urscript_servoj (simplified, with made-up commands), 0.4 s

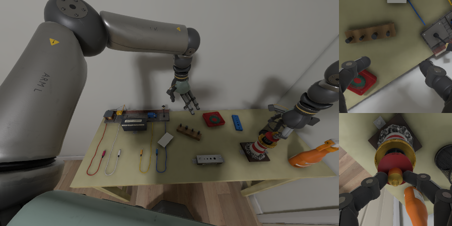R joints -42 127 33 100 -70 24 149, 512 -423 196, 0 0 -100, 93 -37 0, 18, tips 0 -19 145, 23 78 145, 0 17 146, -23 84 143. L joints 121 6 -120 77 -71 36 36, 596 42 239, 0 0 -100, 53 85 0, 65, tips 0 42 145, 23 -102 129, 0 -41 147, -23 -102 129. Torso joints 802. Base. Head 10 46. Camera 135 12 641, 68 12 -72, 17 -98 0
right: servoj([-0.7256, 2.2204, 0.5710, 1.7451, -1.2239, 0.4139, 2.6054])
right: rq_move(218)
right: set_thumb([0.000, -0.019, 0.145])
right: set_index([0.023, 0.078, 0.145])
right: set_middle([0.000, 0.017, 0.146])
right: set_ring([-0.023, 0.084, 0.143])
left: servoj([2.1067, 0.1050, -2.1010, 1.3377, -1.2417, 0.6214, 0.6317])
left: rq_move(123)
left: set_thumb([0.000, 0.042, 0.145])
left: set_index([0.023, -0.102, 0.129])
left: set_middle([0.000, -0.041, 0.147])
left: set_ring([-0.023, -0.102, 0.129])
set_torso([0.802])
set_base([0.000, 0.000, 0.0000])
set_head([0.1758, 0.8032])

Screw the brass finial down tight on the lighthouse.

right: servoj([-0.6764, 2.2675, 0.4776, 1.7553, -1.1481, 0.4544, 1.9468])
right: rq_move(216)
right: set_index([0.023, 0.102, 0.129])
right: set_ring([-0.023, 0.102, 0.129])
left: rq_move(122)
left: set_index([0.023, -0.103, 0.129])
set_base([0.000, 0.000, 0.0001])
set_head([0.1737, 0.8023])
